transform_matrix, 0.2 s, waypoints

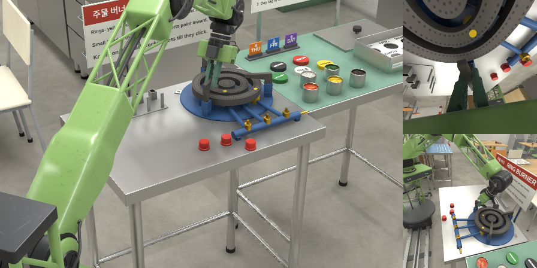R 977 -21 889, -41 6 -91, -15 -99 0, 11. Base. Camera -737 -646 1842, 80 30 -52, 36 -93 0
matrix: 0.899 -0.147 -0.414 0.977 -0.133 -0.989 0.063 -0.021 -0.418 -0.002 -0.908 0.889; gripper: 0.011
base: 0.000 0.000 0.000

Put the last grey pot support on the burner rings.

matrix: 0.897 -0.147 -0.417 0.976 -0.128 -0.989 0.074 -0.021 -0.423 -0.014 -0.906 0.864; gripper: 0.000
